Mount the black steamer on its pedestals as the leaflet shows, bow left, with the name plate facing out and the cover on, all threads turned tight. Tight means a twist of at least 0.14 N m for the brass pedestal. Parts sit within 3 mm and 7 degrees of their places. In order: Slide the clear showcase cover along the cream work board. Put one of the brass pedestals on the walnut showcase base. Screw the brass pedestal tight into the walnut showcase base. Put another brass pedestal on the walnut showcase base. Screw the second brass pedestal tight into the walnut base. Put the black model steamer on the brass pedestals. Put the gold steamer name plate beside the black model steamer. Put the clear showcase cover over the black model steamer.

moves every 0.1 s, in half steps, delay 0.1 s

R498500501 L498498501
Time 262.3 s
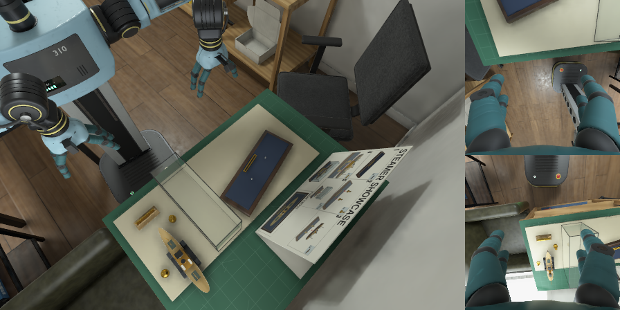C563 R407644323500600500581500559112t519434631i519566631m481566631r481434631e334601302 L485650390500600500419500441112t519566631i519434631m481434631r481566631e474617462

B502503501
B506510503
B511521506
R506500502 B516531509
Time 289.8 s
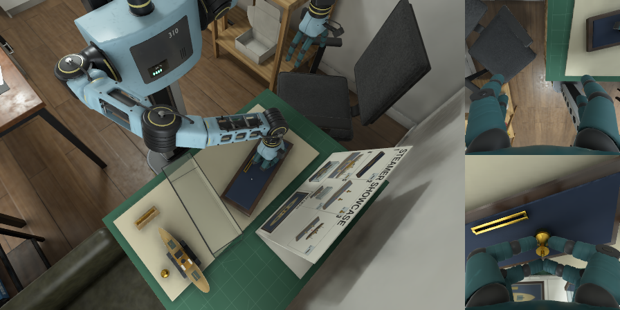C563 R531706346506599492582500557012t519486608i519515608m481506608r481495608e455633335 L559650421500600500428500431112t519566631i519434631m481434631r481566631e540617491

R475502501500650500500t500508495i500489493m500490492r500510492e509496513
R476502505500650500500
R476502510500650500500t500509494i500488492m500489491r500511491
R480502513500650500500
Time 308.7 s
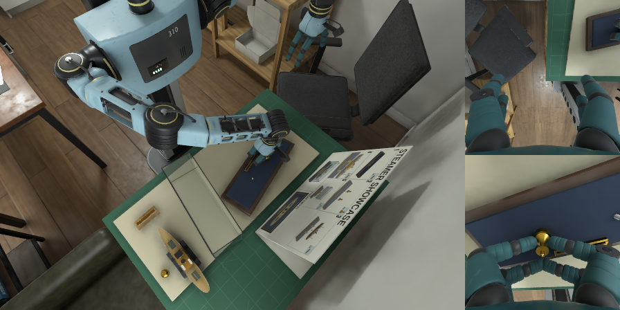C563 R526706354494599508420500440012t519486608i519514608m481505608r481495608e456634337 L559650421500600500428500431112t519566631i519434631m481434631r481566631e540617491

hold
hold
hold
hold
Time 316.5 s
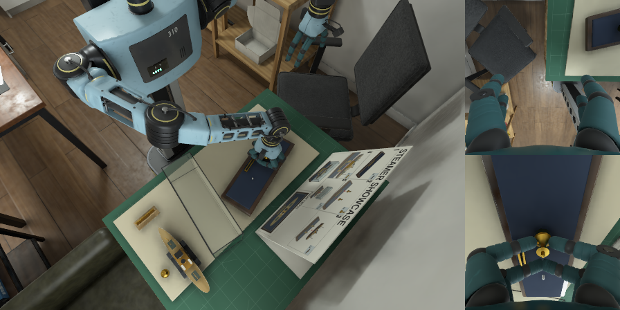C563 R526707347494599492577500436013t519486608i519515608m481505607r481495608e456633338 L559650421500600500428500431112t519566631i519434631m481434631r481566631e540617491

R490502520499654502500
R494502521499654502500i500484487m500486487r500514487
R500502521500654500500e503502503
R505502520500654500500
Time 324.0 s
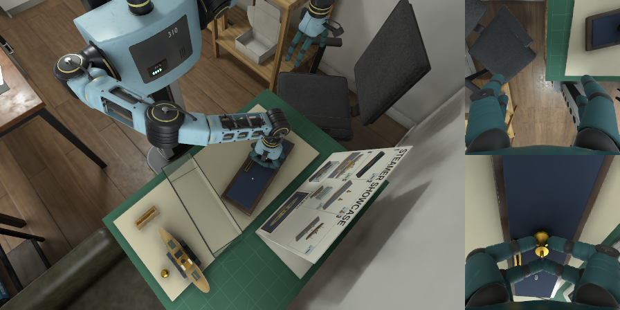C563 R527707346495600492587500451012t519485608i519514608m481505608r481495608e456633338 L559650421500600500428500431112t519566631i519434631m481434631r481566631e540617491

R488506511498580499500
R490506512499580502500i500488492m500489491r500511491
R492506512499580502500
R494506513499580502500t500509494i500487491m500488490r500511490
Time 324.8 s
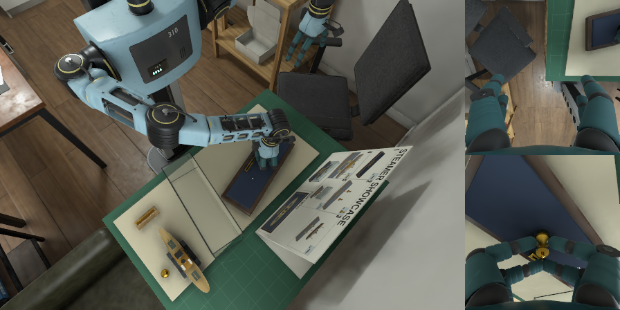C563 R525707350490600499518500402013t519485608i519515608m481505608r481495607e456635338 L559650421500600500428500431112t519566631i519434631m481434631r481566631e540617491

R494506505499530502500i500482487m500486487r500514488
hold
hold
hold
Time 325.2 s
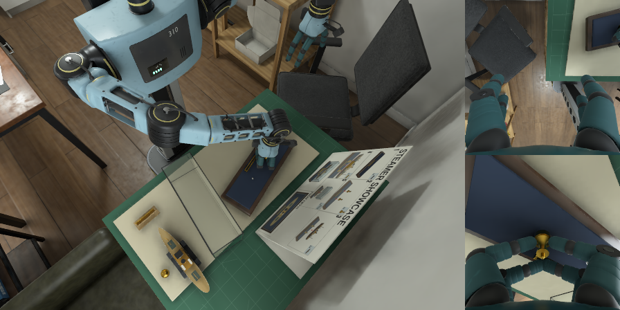C563 R525707350490599500501500400014t519485608i519515608m481505608r481495607e457634339 L559650421500600500428500431112t519566631i519434631m481434631r481566631e540617492

hold
Rt500506496i500490494m500492494r500508494
R494504500t500500499i500500499m500499500r500499500
R494502500t500498500i500502500m500502500r500498500
Rt500495500i500505500m500504499r500496499
R496498501500502500500t500490503i500510503m500516500r500485500
R496496501t500487504i500513504m500517501r500483501
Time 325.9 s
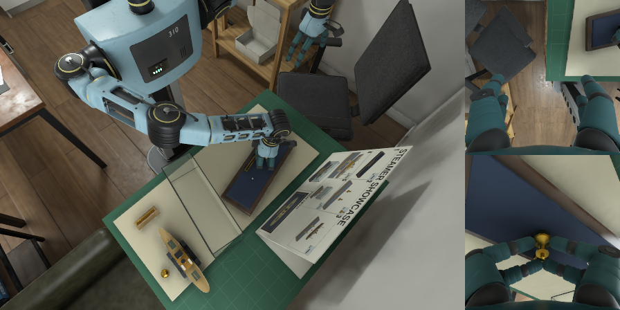C563 R525707350489599500500500400019t519482608i519518607m481508608r481492608e456634339 L559650421500600500428500431112t519566631i519434631m481434631r481566631e540617491

R498492501t500493503i500508503m500515502r500485502
R498488501t500498500i500503500
R496478501t500501499i500499499
R496468499m500502500
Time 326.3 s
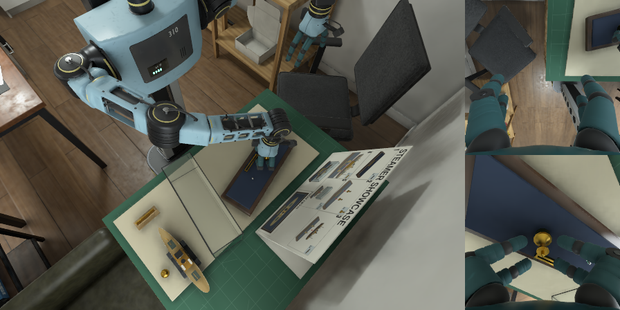C563 R525706350489599500500500400036t519474610i519526610m481524610r481476609e456634339 L559650421500600500428500431112t519566631i519434631m481434631r481566631e540617491

R496460499
R495450496
R486432490500496500500
R478414477500492500500
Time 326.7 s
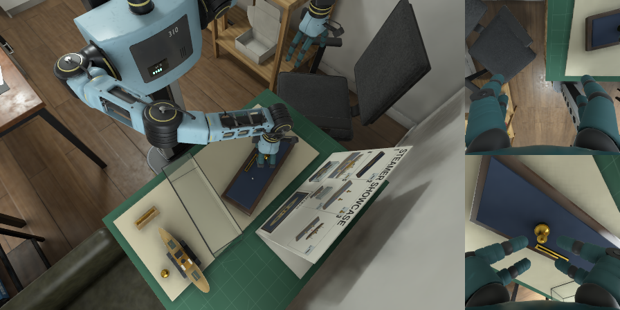C563 R524699350490599500500500400035t519474610i519525610m481525610r481475610e456631337 L559650421500600500428500431112t519566631i519434631m481434631r481566631e540617492

R459400455500486500500e461444449
R439396430502480501500e445436436
R420406408501474502500
R408420394501468502500
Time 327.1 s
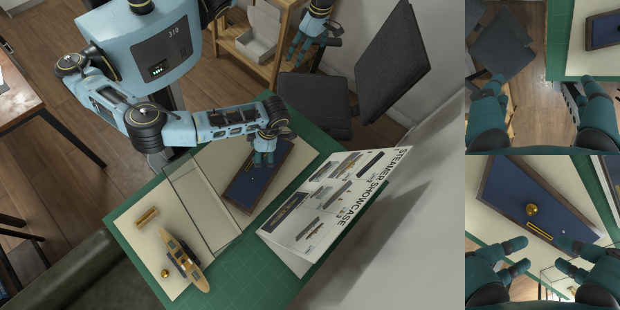C563 R518684342490600499508500400035t519474610i519525610m481525610r481475610e450622329 L559650421500600500428500431112t519566631i519434631m481434631r481566631e540617491

R400436386501464502500
R396450378499462502500
R392462375499462502500e392480440
R391474373499462502500
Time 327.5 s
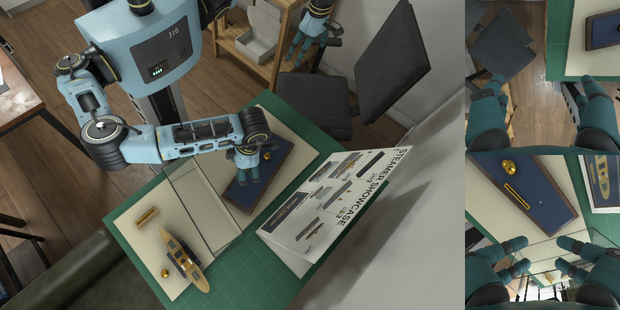C563 R503674324491600497528500404035t519474610i519525610m481525610r481475610e434616316 L559650421500600500428500431112t519566631i519434631m481434631r481566631e540617491

R391484373499462502500
R391492373501462502500
R391500371499460504500
R391506371499460504500e410510480
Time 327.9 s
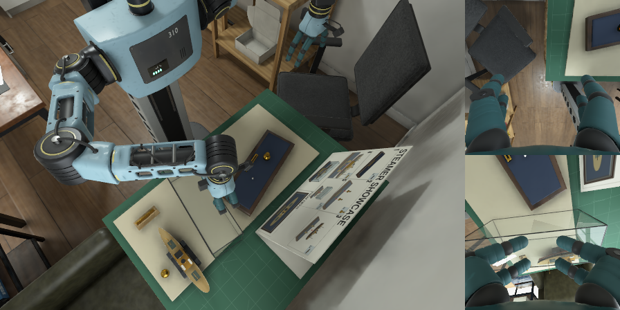C563 R486671303492600495548500412035t519474610i519525610m481525610r481475610e416615308 L559650421500600500428500431112t519566631i519434631m481434631r481566631e540617492

R391516371499460502500e415512486
R393524373499462502500e419514491
R396534378499462502500
R399542381498464501500
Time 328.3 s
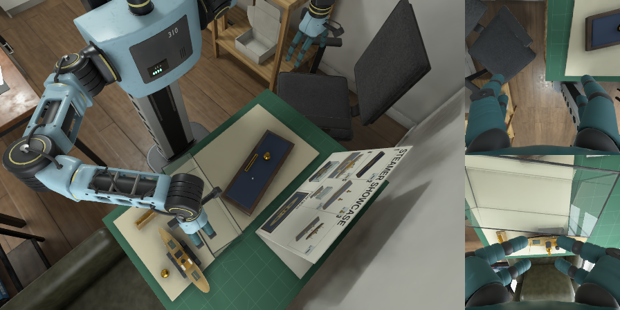C563 R469673282492600494566500425035t519474610i519525610m481525610r481475610e401617305 L559650421500600500428500431112t519566631i519434631m481434631r481566631e540617492

R405552387498466501500
R411560395498468501500
R421572406498470501500
R430582419498474499500
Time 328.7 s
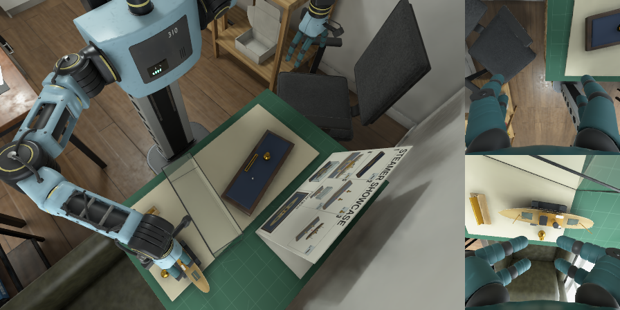C563 R455682264494600492579500439035t519474610i519525610m481525610r481475610e391621305 L559650421500600500428500431112t519566631i519434631m481434631r481566631e540617492

R442594435498480499500e496528499
R456596452498484499500e503530497
R470582468
R482564482498494501500
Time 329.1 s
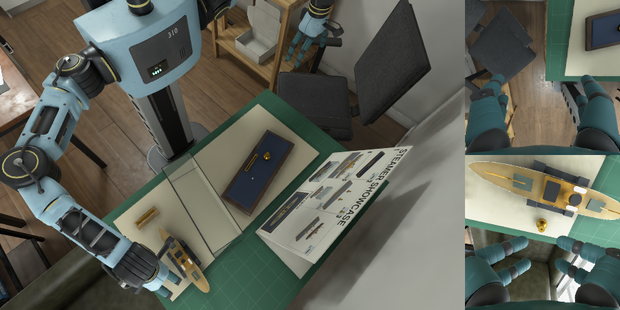C563 R446696254495600492586500448035t519474610i519525610m481525610r481475610e389626305 L559650421500600500428500431112t519566631i519434631m481434631r481566631e540617492

R490540493
hold
hold
hold
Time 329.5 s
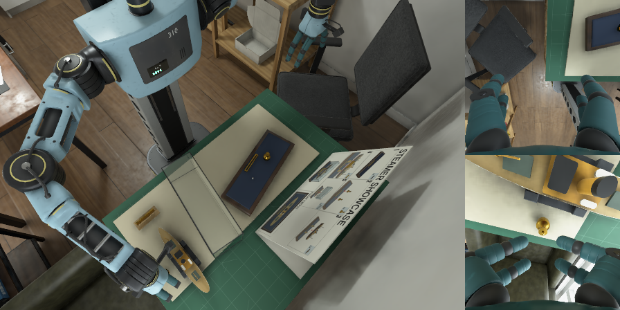C563 R444703252494599491586501450035t519474610i519525610m481525610r481475610e390629305 L559650421500600500428500431112t519566631i519434631m481434631r481566631e540617492

hold
R499508502
R500520500
R500538500
R499552502501500498500
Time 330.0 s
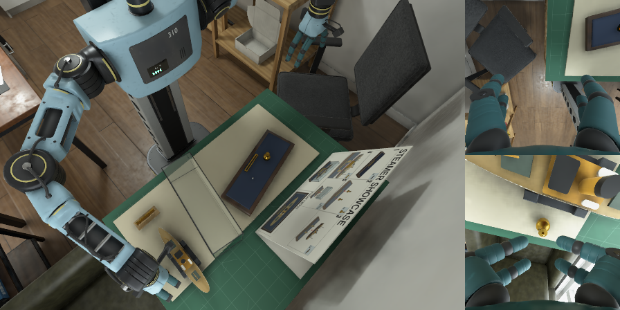C563 R444704252494599491586500450035t519474610i519525610m481525610r481475610e391630305 L559650421500600500428500431112t519566631i519434631m481434631r481566631e540617492

R501554502
R501550502
R499534502
R499520502
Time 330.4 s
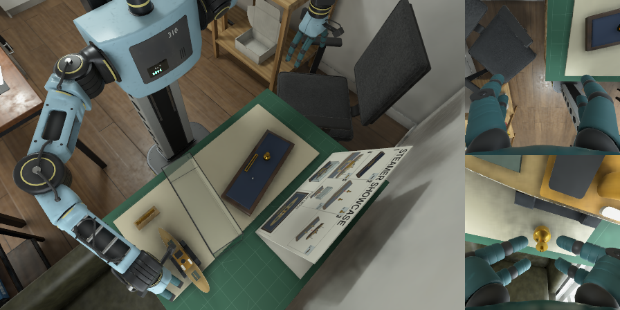C563 R445713252495599491586500450035t519474610i519525610m481525610r481475610e393634305 L559650421500600500428500431112t519566631i519434631m481434631r481566631e540617492

R498510501
hold
hold
hold
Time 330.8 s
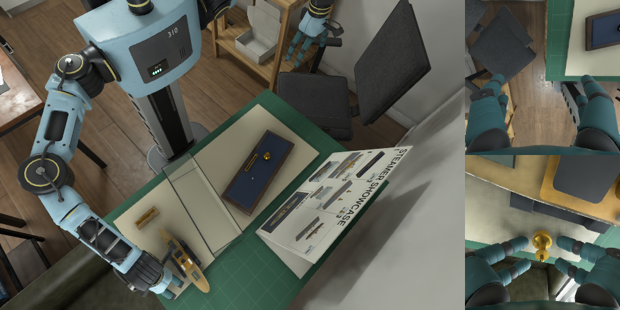C563 R445715252495599491586500450034t519475609i519525609m481525610r481475610e393635305 L559650421500600500428500431112t519566631i519434631m481434631r481566631e540617492

Rt500511500i500489500m500489499r500511499
hold
Rt500506500i500494500m500494500r500506500
Rt500503497i500493496m500494496r500506496
Rt500507493i500487490m500490491r500510491
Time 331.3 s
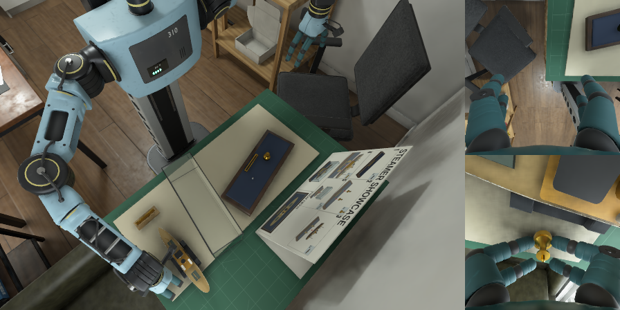C563 R445715252495600491586500450019t519483609i519518609m481517609r481484609e393635305 L559650421500600500428500431112t519566631i519434631m481434631r481566631e540617491

Rt500509492i500484488m500487489r500513489
Rt500509494i500486490m500491492r500509492
Rt500510495i500485491m500494498r500506498
Ri500485492m500498501r500502501
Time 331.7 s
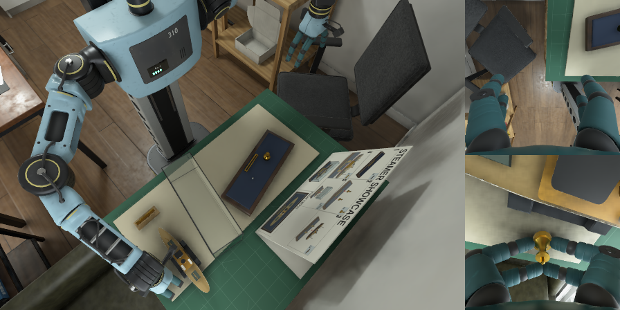C563 R445715252495599491586500450017t519483607i519517607m481507601r481494601e393635305 L559650421500600500428500431112t519566631i519434631m481434631r481566631e540617492

R499498502i500486492
R499492502t500508496m500499501r500501501
R499482502i500487493m500499500r500500501
R501460504500498500500t500506497i500489494m500502501r500498501
R504430507500496500500t500505497i500491495m500503501r500497501e488470499
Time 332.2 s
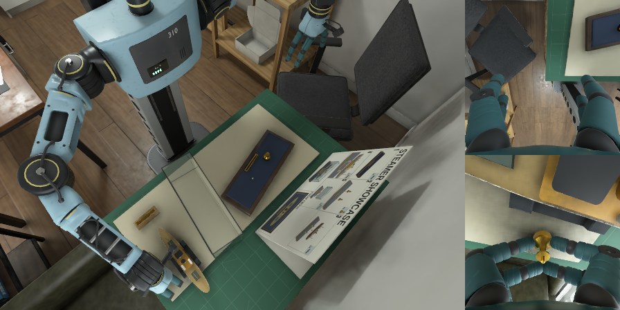C563 R445715252495599491586500450017t519484608i519517608m481507603r481494603e393635305 L559650421500600500428500431112t519566631i519434631m481434631r481566631e540617491

R511402513500490500500e484456499
R522380523500484500500
R535370537500476500500
R552370550502466501500t500507496i500489493m500499499r500501499
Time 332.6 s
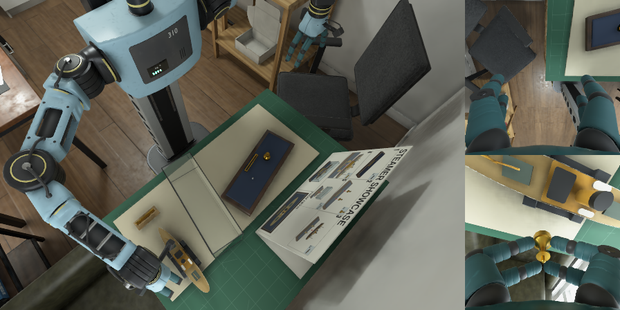C563 R447701253496599490589499454018t519483608i519517609m481509604r481491604e390629305 L559650421500600500428500431112t519566631i519434631m481434631r481566631e540617492

R567380565501458502500m500498499r500502499
R578392577501450502500
R589408588502442501500e542462500
R597422597502436501500
